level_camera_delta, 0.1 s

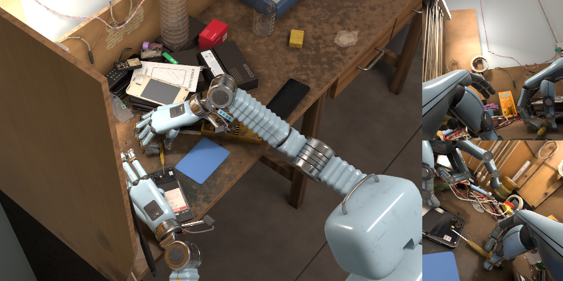R -130 1367 1038, -3 100 -1, -99 -3 -13, 13, tips 14 70 128, 25 100 127, 6 99 128, -12 130 122, -27 133 106. L -160 1323 918, -10 59 80, 60 68 -43, 108, tips 15 -31 126, 25 -155 128, 6 -155 127, -9 -63 72, -21 -61 62. Camera 2145, 0 79 61, 100 0 0

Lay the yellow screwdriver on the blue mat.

R500502501500500500511t503494501i500506500m500506499r500500500l500500500 L499503501500500500500t499502500r500500499l501500500
